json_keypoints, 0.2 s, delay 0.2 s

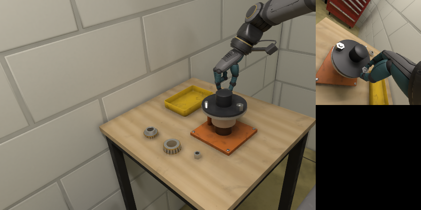R 477 -5 129, 0 0 -100, 46 89 0, 10, tips 14 23 105, 13 53 105, 5 38 52. Base. Camera 67 562 504, 69 -52 -51, -65 -75 -12
{"arm": {"points": [477.3, -5.6, 249.0, 470.1, -18.7, 129.0, 483.7, 7.7, 129.0], "thumb": [13.8, 23.5, 104.7], "index": [12.9, 53.4, 105.4], "middle": [5.4, 38.2, 52.4]}, "base": [0.0, 0.0, 0.000]}

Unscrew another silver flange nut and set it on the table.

{"arm": {"points": [474.7, -6.9, 248.5, 456.6, -10.5, 128.6, 491.1, -4.5, 128.3], "thumb": [12.8, 20.5, 104.6], "index": [13.0, 58.6, 105.9], "middle": [5.4, 37.5, 59.0]}}
